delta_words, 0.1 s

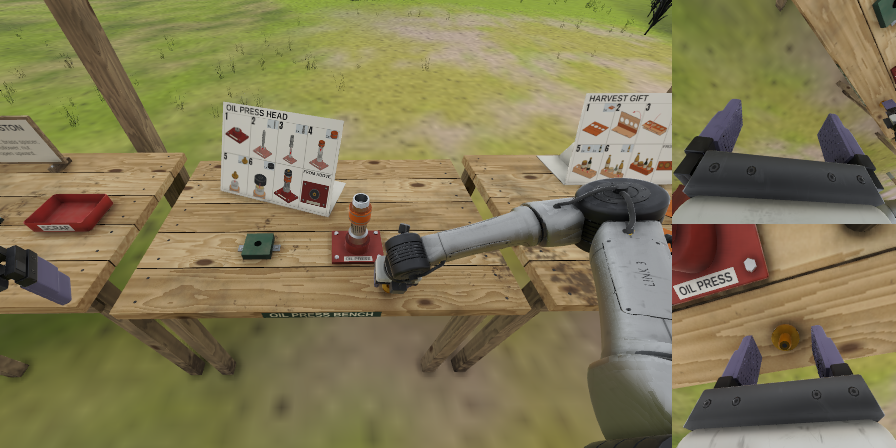R 139 583 357, 1 96 29, 100 0 -5, 63. L -368 281 130, 2 99 11, 82 -7 56, 94. Base. Head -38 47. Camera 1408, 0 73 69, 100 0 0

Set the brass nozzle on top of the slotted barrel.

R down 13 away 4 tipaway 0 close 24 L right 0 B500500500
